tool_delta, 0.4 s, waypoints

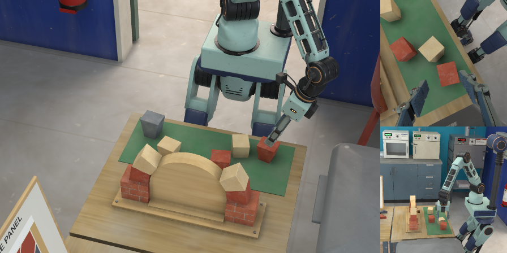R 268 1261 1352, -32 93 16, 47 1 88, 68. Base. Camera 1372, 1 68 74, 100 -1 0

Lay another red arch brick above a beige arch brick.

R497511519499498501500
